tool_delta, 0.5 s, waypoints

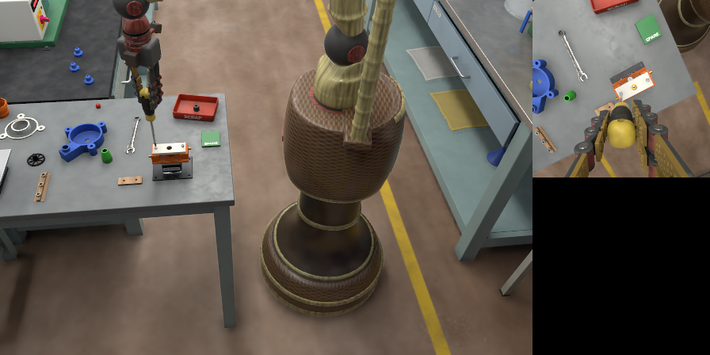R -297 848 1053, -1 100 0, 94 1 -34, 31. Base. Camera 1974, 1 74 67, 100 -2 0

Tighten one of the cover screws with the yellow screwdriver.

R496495502502500358469 B500500500
